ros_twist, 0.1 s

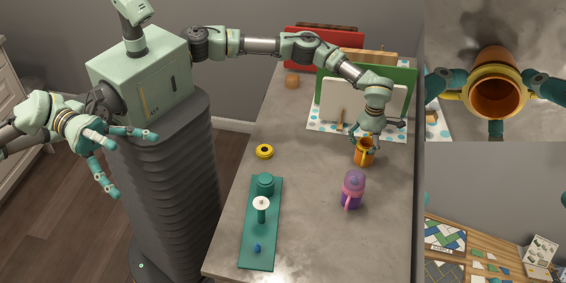R 439 -344 597, 98 16 -14, 18 -98 12, 142, tips 0 -82 147, 71 41 147, -71 41 147. L 594 456 94, 0 0 -100, 78 -63 0, 62, tips 0 38 146, 34 -20 146, -35 -19 146. Base. Camera 1033 -629 1259, -53 46 -71, 72 69 -9

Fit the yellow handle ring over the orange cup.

right_twist: {linear: {x: 0.000, y: 0.000, z: 0.000}, angular: {x: 0.00, y: 0.00, z: 0.00}}
right_gripper: {position: 0.142}
right_thumb: {thumb_x: 0.000, thumb_y: 0.000, thumb_z: 0.000}
right_index: {index_x: 0.000, index_y: 0.000, index_z: 0.000}
right_middle: {middle_x: 0.000, middle_y: 0.000, middle_z: 0.000}
left_twist: {linear: {x: 0.001, y: 0.000, z: -0.024}, angular: {x: 0.00, y: 0.00, z: 0.00}}
left_gripper: {position: 0.048}
left_thumb: {thumb_x: 0.000, thumb_y: 0.000, thumb_z: 0.000}
left_index: {index_x: 0.000, index_y: 0.000, index_z: 0.000}
left_middle: {middle_x: 0.000, middle_y: 0.000, middle_z: 0.000}
cmd_vel: {linear: {x: 0.000, y: 0.000}, angular: {z: 0.00}}
